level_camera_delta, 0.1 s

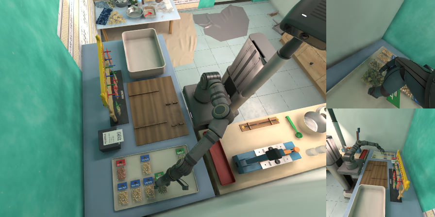R 22 960 2, 0 97 -24, -97 -6 -22, 31, tips 13 8 104, 13 68 106, 5 37 59. Base. Camera 1001, 3 90 44, 100 -3 0

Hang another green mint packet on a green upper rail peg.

R476475552511486516485t500503500i500497500m500500501
